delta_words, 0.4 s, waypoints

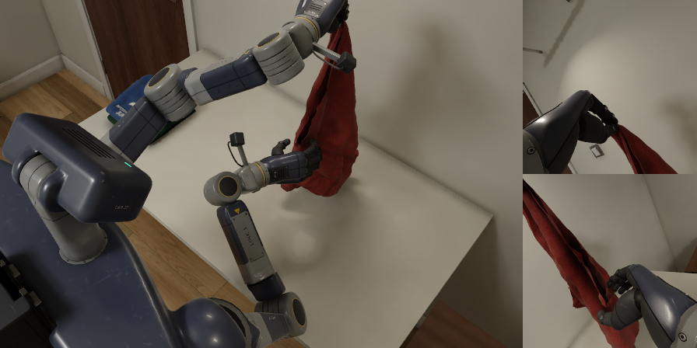R 92 815 771, 32 31 90, 95 -17 -27, 47, tips 16 16 124, 21 78 126, 4 78 125, -12 79 121, -27 80 109. L 156 518 834, 37 64 67, -32 77 -56, 0, tips 15 -39 125, 22 -50 126, 7 -49 126, -13 -47 122, -27 -49 109. Base. Camera 1897, 0 77 64, 100 0 0

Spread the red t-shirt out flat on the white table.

R right 7 down 4 away 13 tipaway 0t500500499i500500500m500501500r500500500l500500500 L right 0 tipaway 0t505464481i497520490m498513493r500499500l500499500 B501500500
